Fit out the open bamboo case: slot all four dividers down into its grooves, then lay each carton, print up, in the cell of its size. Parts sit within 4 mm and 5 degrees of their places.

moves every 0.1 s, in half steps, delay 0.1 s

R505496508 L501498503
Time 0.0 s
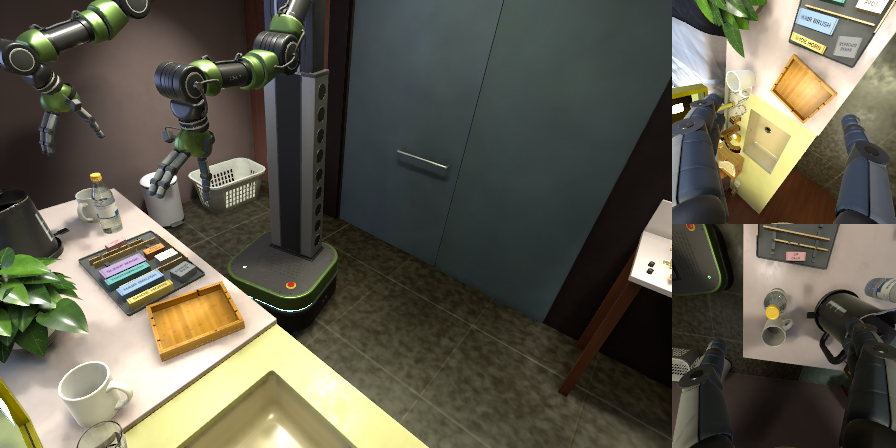C533 R318601493500600500456500410126t500425646i512574647m488574647e348515550 L416603430479588457538548579126t500575645i512426647m488426647e459540518

B501501502
B505503506
B511506512
B517510519
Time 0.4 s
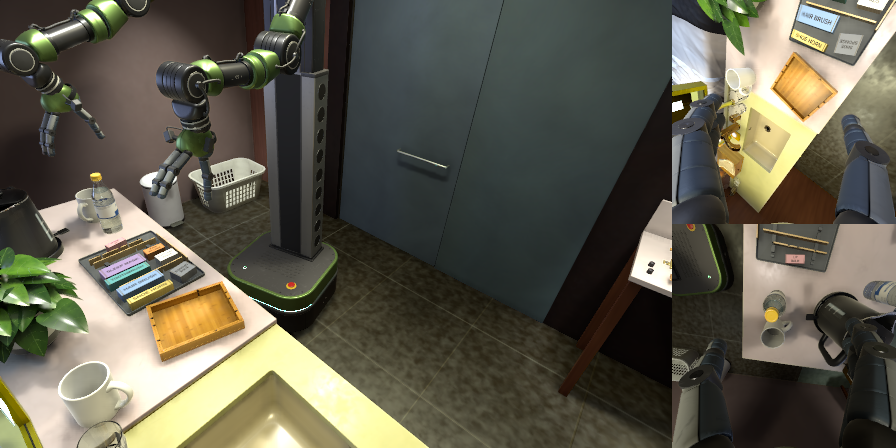C533 R321601488500600500459500409126t500425646i512574647m488574647e350514545 L420602427480588456536548580126t500575645i512426647m488426647e461540516

B522513525
B527516530
B531519536
B535523541
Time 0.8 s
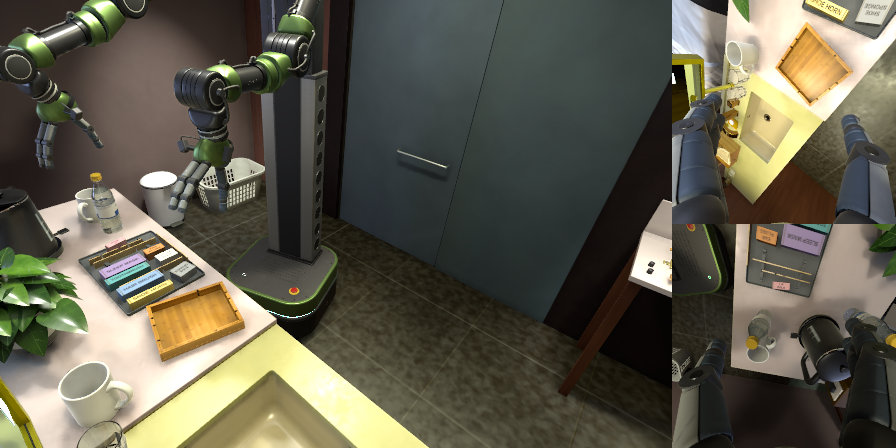C533 R336602462500600500467500405126t500425646i512574647m488574647e357513525 L440603411485588455529548583126t500575645i512426647m488426647e470540505

B539525546
B542527549
B545528553
B547530555
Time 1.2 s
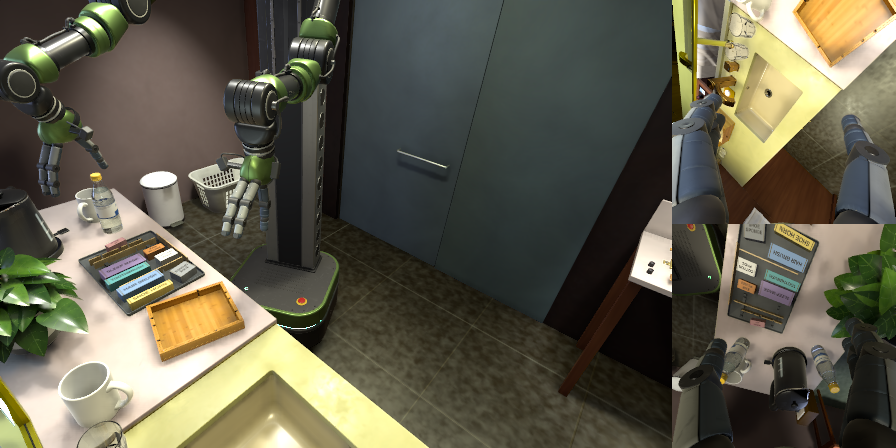C533 R359601432500600500479500402126t500425646i512574647m488574647e374514493 L469603394490588453518548586126t500575645i512426647m488426647e489540490

B549532558
B550533559
B550533560
B550533560
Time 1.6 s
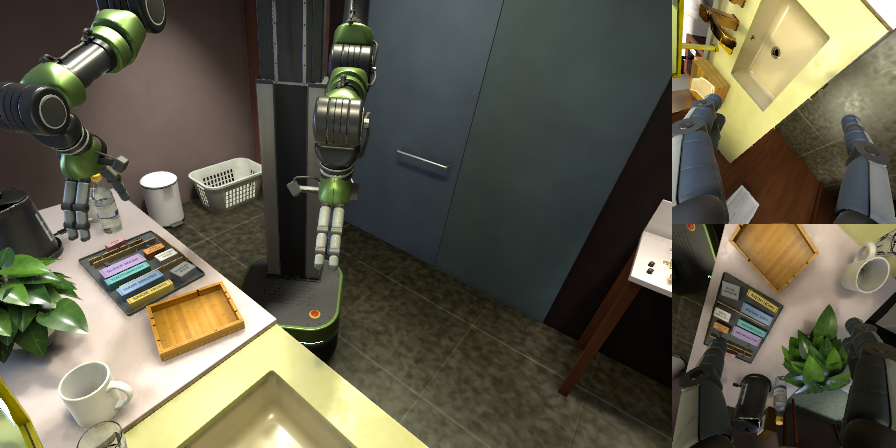C533 R401602391500600501499501400126t500425646i512574647m488574647e401514459 L516603375499588452501548588126t500575645i512426647m488426647e514540475

B550532559
B549531558
B547530556
B545529553
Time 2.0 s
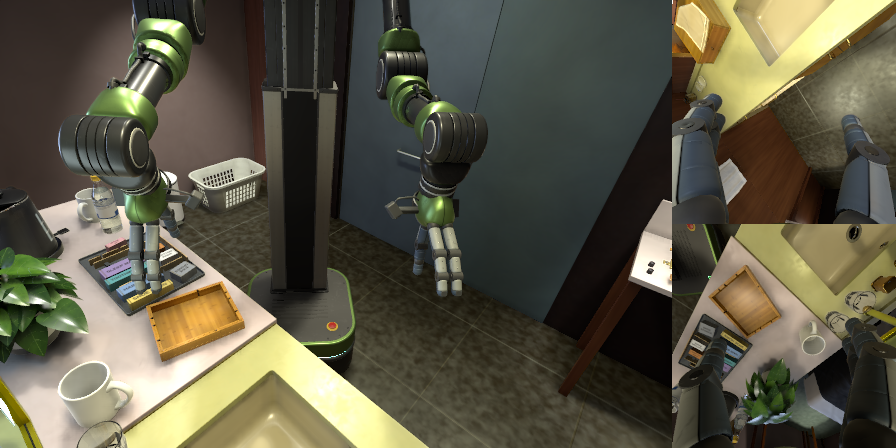C533 R438602365500600501514501401126t500425646i512574647m488574647e432514429 L554603367506588453488548587126t500575645i512426647m488426647e541540464

B543527550
B539525546
B535522542
L498496506 B531520536
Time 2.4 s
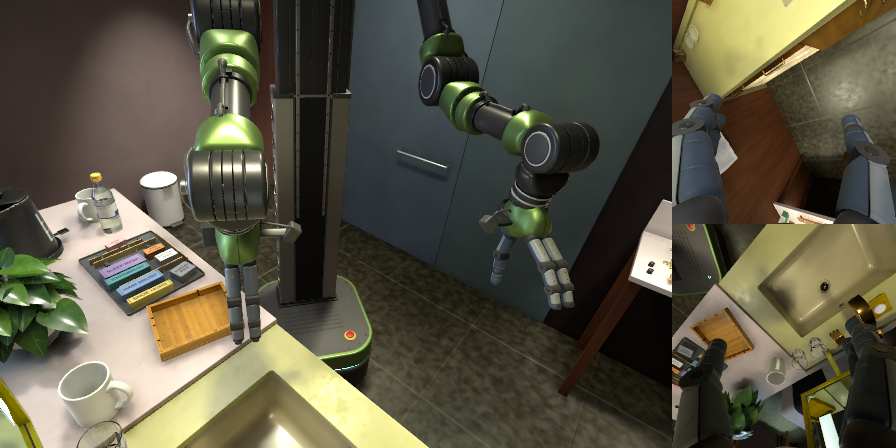C533 R480602346500600501528501404126t500425646i512574647m488574647e460514409 L594603364513588454475548584126t500575645i512426647m488426647e564541459

B527517531
B522513525
B517509520
B511506513
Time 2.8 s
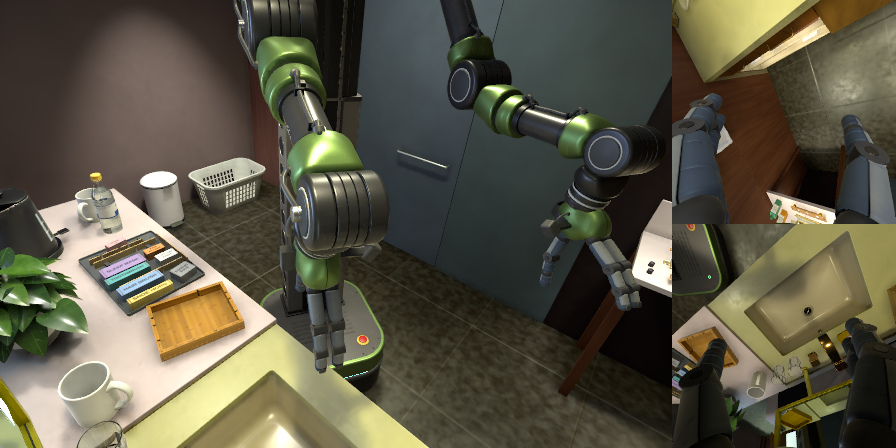C533 R498602339500600500534501406126t500425646i512574647m488574647e478514400 L611603365516588455470548583126t500575645i512426647m488426647e577541458

B506504507
hold
hold
hold
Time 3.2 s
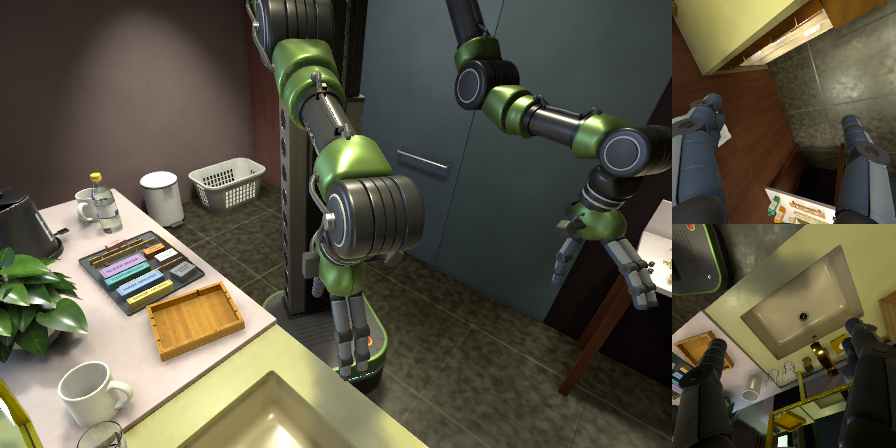C533 R501602338500600500535500406126t500425646i512574647m488574647e481514399 L614603366517588455469548582126t500575645i512426647m488426647e579541458

hold
hold
hold
hold
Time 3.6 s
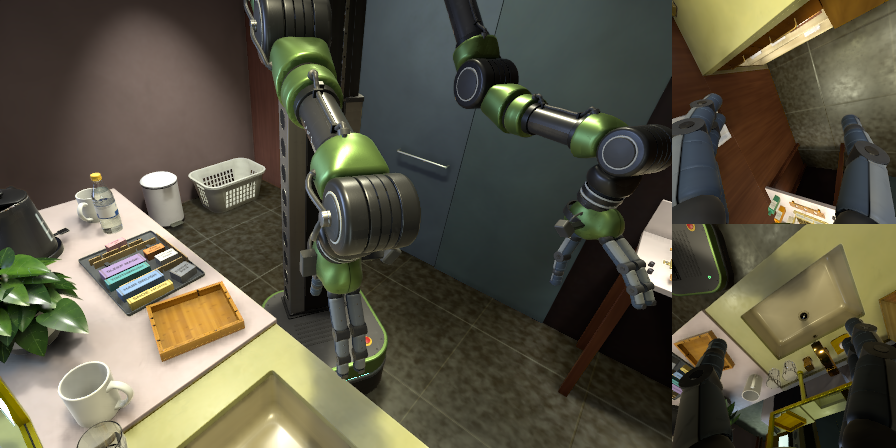C533 R501602338500600500535500406126t500425646i512574647m488574647e481514399 L614603366517588455469548582126t500575645i512426647m488426647e579540457

hold
hold
R482512512t500505500i500495500m500495500
R466532519500498500500t500512500i500488500m500488500
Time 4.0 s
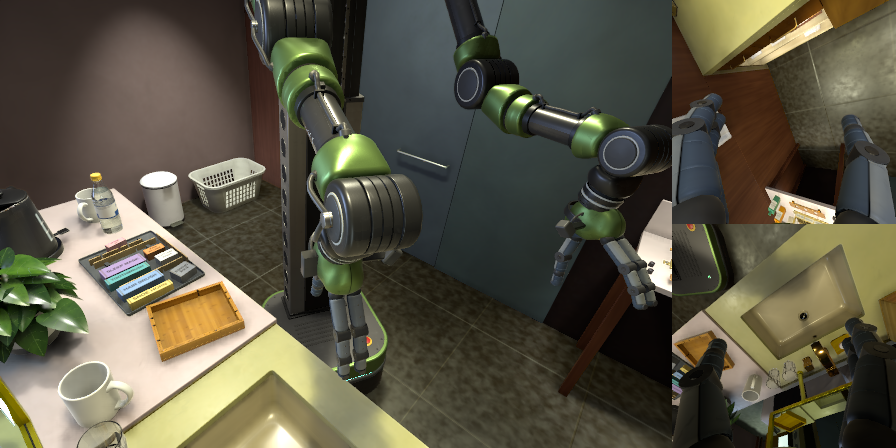C533 R500603339500600500536500407125t500428646i512570647m488570647e481514399 L614603366517588455469548582126t500575645i512426647m488426647e579540458

R445556526500494500500i500489500m500489500
R432570532498492499500t500511499i500490499m500490499
R419580541498492499500t500511499i500489499m500489499
R414582549497490498500t500511500i500489500m500489500
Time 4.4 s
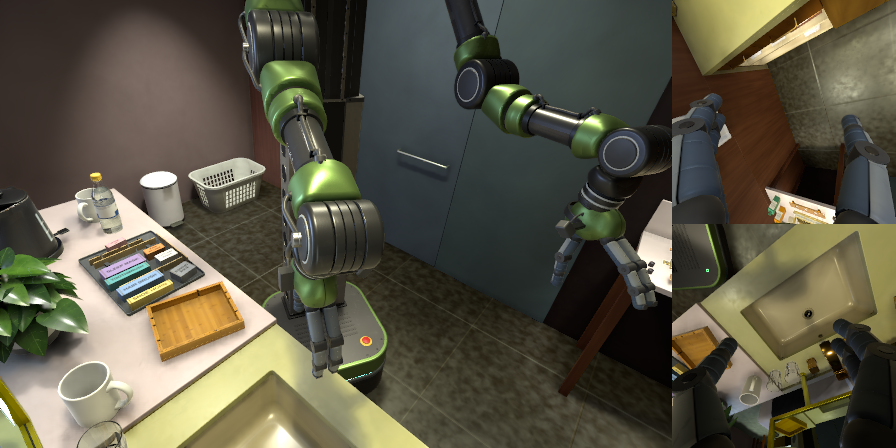C533 R490614342500600500539500408099t500441645i512557647m488557647e474526404 L614603366517588455469548582126t500575645i512426647m488426647e579540458

R410580559496488500500t500512500i500488500m500488500
R410576566496486500500t500513500i500487500m500487500
R411570571496486500500t500512500i500488500m500488500
R411564576496486500500t500512500i500488500m500488500
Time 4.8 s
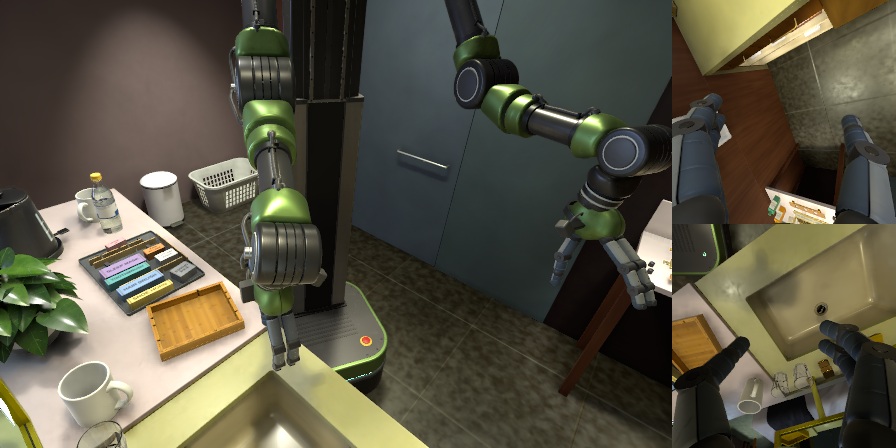C533 R474628352501600498546498411069t500456645i512543646m488543646e465543419 L614603366517588455469548582126t500575645i512426647m488426647e579540458

R410558580496486500500t500512500i500488500m500488500
R408552584497486498500t500512500i500488500m500488500
R410546587497486498500t500512500i500488500m500488500
R411540590497486498500t500512500i500488500m500488500
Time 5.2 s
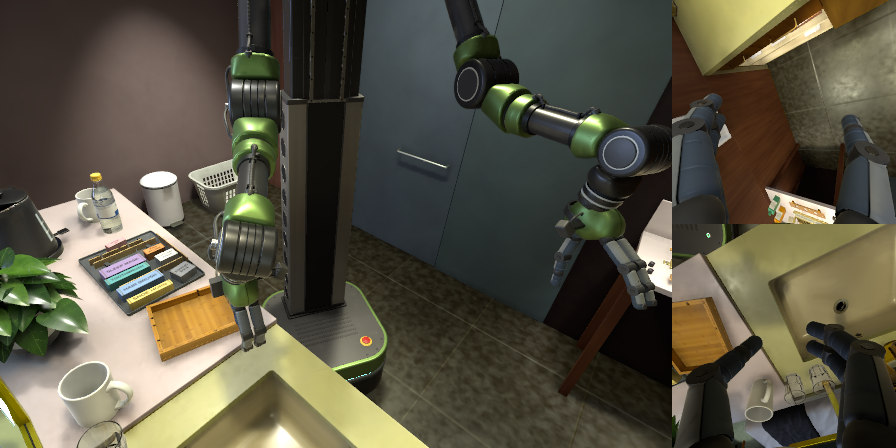C533 R456639368504600496554495416038t500472646i512527647m488527647e458555436 L614603366517588455469548582126t500575645i512426647m488426647e579540457

R412536593496486500500t500512500i500488500m500488500
R411532595496486500500t500512500i500488500m500488500
R411528597496486500500t500503499i500498499m500498499
R411526597497488498500t500511496i500492497m500492497
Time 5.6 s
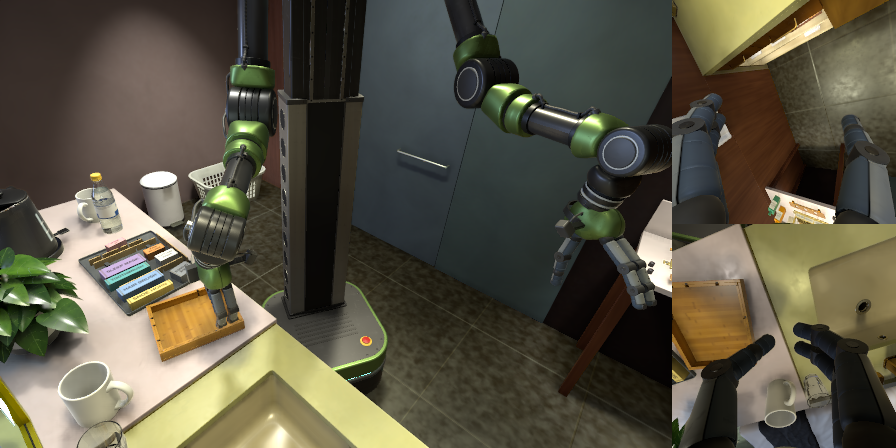C533 R442644382505600494561492421016t500483645i512517647m488517647e453562455 L614603366517588455469548582126t500575645i512426647m488426647e579540457

R413524599497488498500t500503500i500497500m500497500
R411522597498490499500t500509497i500492498m500492498
R411520597497490501500t500515493i500488496m500488496
R411518597497490501500t500499501i500501501m500501501
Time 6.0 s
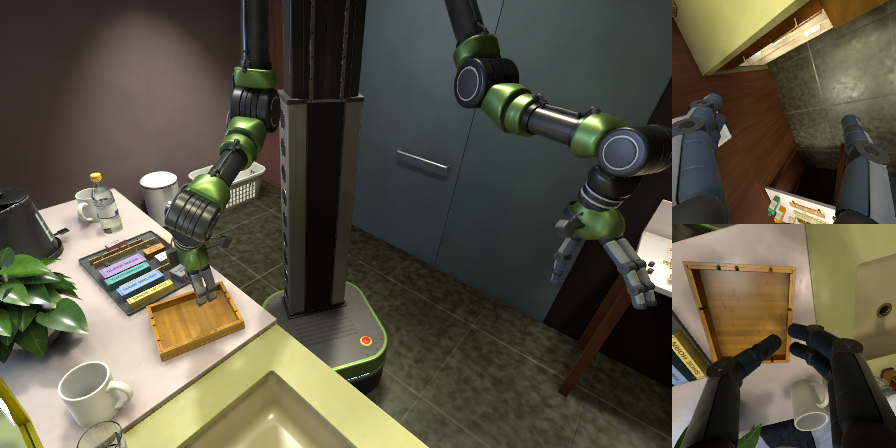C533 R427648399507599493566490425000t500493642i512509644m488509644e452565471 L614603366517588455469548582126t500575645i512426647m488426647e579540457

R411516597498490499500t500503499i500497499m500497499
R410514599498492499500t500491505i500504503m500504503
R408514598498492499500t500501500i500498500m500498500
R408516598497492501500t500494503i500503502m500503502
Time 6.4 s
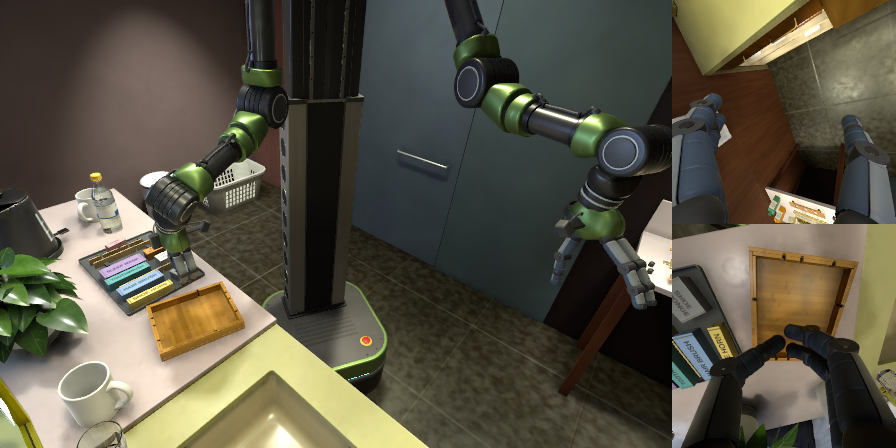C533 R409651418510599492570487430001t500491644i512509645m488509645e455565481 L614603366517588455469548582126t500575645i512426647m488426647e579540457

R410514596499492502500
R410514596499494502500t500496502
R408514595499494502500
R406514594
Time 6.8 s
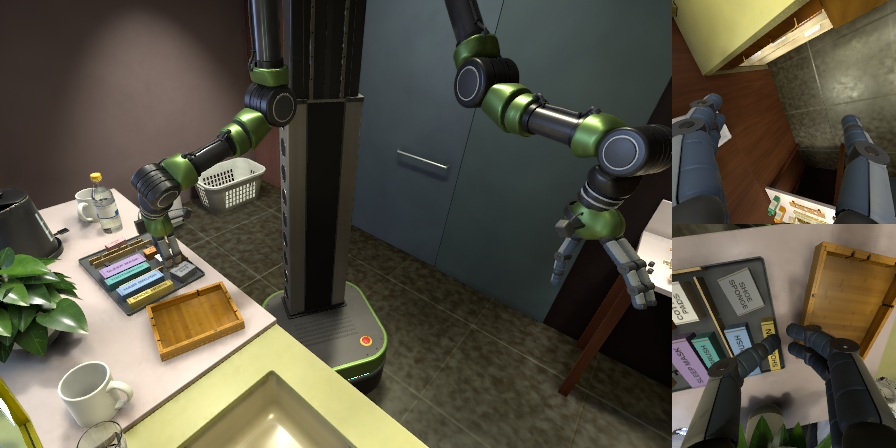C533 R395654433510599491573486433007t500487645i512511646m488511646e459565483 L614603366517588455469548582126t500575645i512426647m488426647e579540457

R406514594500496500500
R404514593500496500500
R403514595500496500500
R402514594501496503500
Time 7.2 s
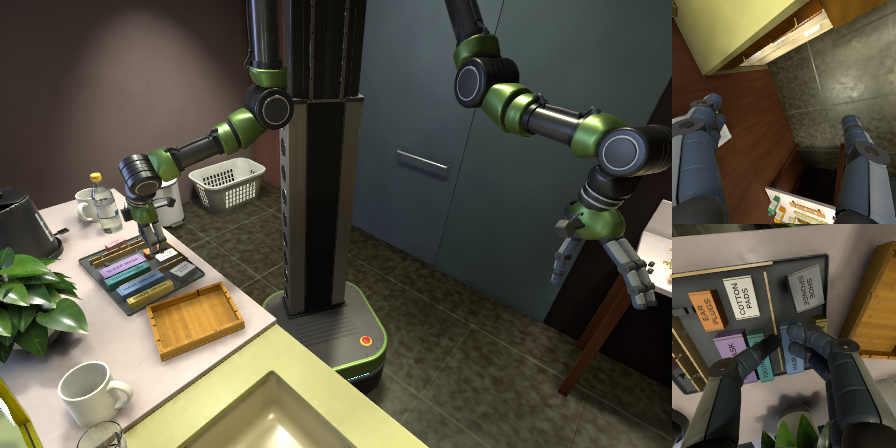C533 R376657451511599490574485435007t500487646i512511646m488511646e456565479 L614603366517588455469548582126t500575645i512426647m488426647e579540457

R401512591501496503500
R402512589
R405512589500498500500
R411512583500498500500
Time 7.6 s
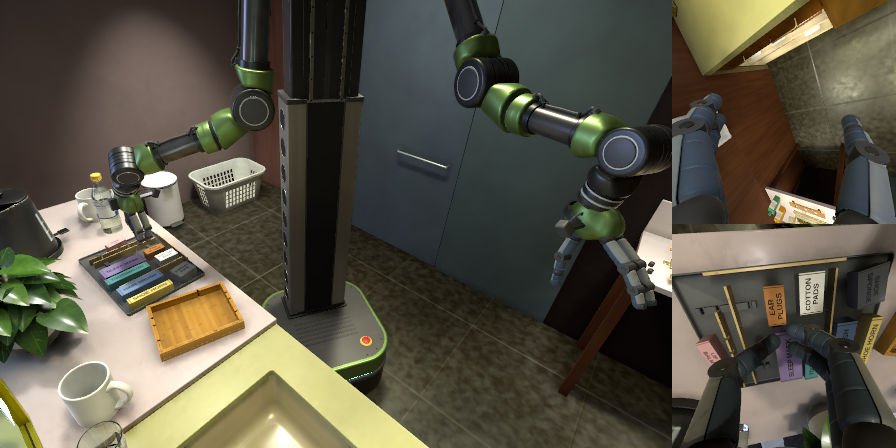C533 R361659465511599491576485436007t500487646i512511646m488511646e444565476 L614603366517588455469548582126t500575645i512426647m488426647e579540457

R427510569
R445508553
R468512532
R486518515
